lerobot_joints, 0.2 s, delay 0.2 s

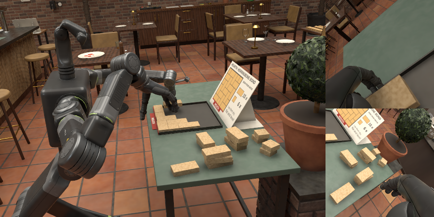R joints 108 81 -59 128 -78 91 -149, 332 -290 349, 0 0 -100, 94 35 0, 96, tips 15 -12 123, 21 106 124, 4 106 125, -13 107 122, -28 104 102. L joints 73 52 -75 79 44 -99 109, 539 457 59, 1 -1 -100, -8 -100 1, 51, tips 16 -13 124, 24 -78 125, 6 -78 125, -11 -43 56, -22 -41 51. Torso joints 269. Base. Camera 198 -1231 783, 15 90 -41, 98 -19 -7
{"right_j1.pos": 107.8, "right_j2.pos": 81.1, "right_j3.pos": -59.1, "right_j4.pos": 128.4, "right_j5.pos": -77.9, "right_j6.pos": 90.9, "right_j7.pos": -148.8, "right_grip.pos": 100, "right_thumb_x.pos": 14.9, "right_thumb_y.pos": -12.0, "right_thumb_z.pos": 123.1, "right_index_x.pos": 21.1, "right_index_y.pos": 105.7, "right_index_z.pos": 124.2, "right_middle_x.pos": 3.9, "right_middle_y.pos": 106.3, "right_middle_z.pos": 125.3, "right_ring_x.pos": -12.5, "right_ring_y.pos": 106.7, "right_ring_z.pos": 121.6, "right_little_x.pos": -28.2, "right_little_y.pos": 104.4, "right_little_z.pos": 102.2, "left_j1.pos": 73.2, "left_j2.pos": 51.9, "left_j3.pos": -75.0, "left_j4.pos": 79.0, "left_j5.pos": 43.7, "left_j6.pos": -99.3, "left_j7.pos": 109.4, "left_grip.pos": 53, "left_thumb_x.pos": 15.7, "left_thumb_y.pos": -12.5, "left_thumb_z.pos": 124.4, "left_index_x.pos": 24.1, "left_index_y.pos": -78.4, "left_index_z.pos": 125.2, "left_middle_x.pos": 6.5, "left_middle_y.pos": -78.4, "left_middle_z.pos": 124.8, "left_ring_x.pos": -10.5, "left_ring_y.pos": -42.5, "left_ring_z.pos": 55.8, "left_little_x.pos": -21.9, "left_little_y.pos": -41.5, "left_little_z.pos": 50.6, "t1.pos": 269.3, "forward.pos": 0.0, "left.pos": 0.0, "turn_left.pos": 0.0}

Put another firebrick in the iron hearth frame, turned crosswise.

{"right_j1.pos": 107.8, "right_j2.pos": 81.1, "right_j3.pos": -59.1, "right_j4.pos": 128.4, "right_j5.pos": -77.9, "right_j6.pos": 90.9, "right_j7.pos": -148.8, "right_grip.pos": 100, "right_thumb_x.pos": 14.9, "right_thumb_y.pos": -12.0, "right_thumb_z.pos": 123.1, "right_index_x.pos": 21.1, "right_index_y.pos": 105.6, "right_index_z.pos": 124.3, "right_middle_x.pos": 3.9, "right_middle_y.pos": 106.3, "right_middle_z.pos": 125.3, "right_ring_x.pos": -12.6, "right_ring_y.pos": 106.7, "right_ring_z.pos": 121.6, "right_little_x.pos": -28.2, "right_little_y.pos": 104.3, "right_little_z.pos": 102.2, "left_j1.pos": 71.2, "left_j2.pos": 51.5, "left_j3.pos": -75.5, "left_j4.pos": 78.3, "left_j5.pos": 42.6, "left_j6.pos": -97.4, "left_j7.pos": 110.0, "left_grip.pos": 37, "left_thumb_x.pos": 18.1, "left_thumb_y.pos": -43.6, "left_thumb_z.pos": 117.4, "left_index_x.pos": 22.5, "left_index_y.pos": -61.5, "left_index_z.pos": 122.1, "left_middle_x.pos": 5.4, "left_middle_y.pos": -62.7, "left_middle_z.pos": 120.7, "left_ring_x.pos": -10.8, "left_ring_y.pos": -42.8, "left_ring_z.pos": 55.4, "left_little_x.pos": -21.4, "left_little_y.pos": -41.0, "left_little_z.pos": 51.5, "t1.pos": 269.4, "forward.pos": 0.0, "left.pos": -0.1, "turn_left.pos": 0.0}
